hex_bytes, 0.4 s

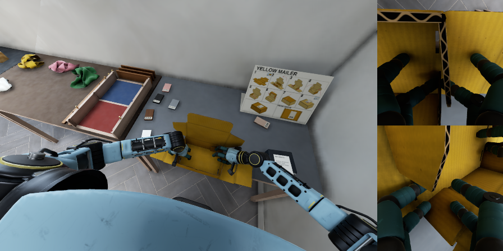R 161 707 270, -58 72 37, -68 -68 27, 29, tips 18 -22 131, 19 23 131, -19 23 131, -19 -22 131. L -41 728 289, 4 99 15, -96 0 28, 82, tips 19 49 131, 19 -49 131, -19 -8 125, -19 7 125. Base. Camera 1548, 0 84 55, 100 0 0

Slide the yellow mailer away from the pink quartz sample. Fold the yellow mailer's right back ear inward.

7FD6DC6D98858A188BBD880080080080080080080080080080080080080080080080080080049A800800800800800800800800800800800800800800800
